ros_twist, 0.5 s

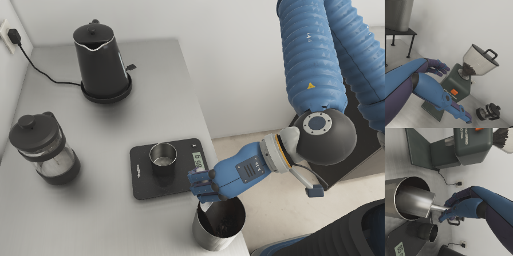R 627 -234 186, 31 -47 -83, 89 45 8, 7, tips 15 32 145, 23 59 142, 7 49 142, -11 50 138. L 639 88 411, 59 -75 -30, -75 -65 15, 116, tips 15 27 139, 23 -111 142, 6 -111 142, -11 -112 137. Camera 740 -33 641, -20 -58 -79, -97 22 8

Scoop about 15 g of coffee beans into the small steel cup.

right_twist: {linear: {x: 0.012, y: -0.016, z: 0.009}, angular: {x: 0.13, y: 0.10, z: 0.00}}
right_gripper: {position: 0.000}
right_thumb: {thumb_x: 0.001, thumb_y: 0.018, thumb_z: -0.003}
right_index: {index_x: -0.002, index_y: -0.006, index_z: -0.002}
right_middle: {middle_x: -0.001, middle_y: -0.005, middle_z: -0.001}
right_ring: {ring_x: 0.000, ring_y: 0.000, ring_z: 0.000}
left_twist: {linear: {x: 0.000, y: -0.001, z: 0.000}, angular: {x: 0.00, y: 0.00, z: 0.00}}
left_gripper: {position: 0.116}
left_thumb: {thumb_x: 0.000, thumb_y: 0.000, thumb_z: 0.000}
left_index: {index_x: 0.000, index_y: 0.000, index_z: 0.000}
left_middle: {middle_x: 0.000, middle_y: 0.000, middle_z: 0.000}
left_ring: {ring_x: 0.000, ring_y: 0.000, ring_z: 0.000}
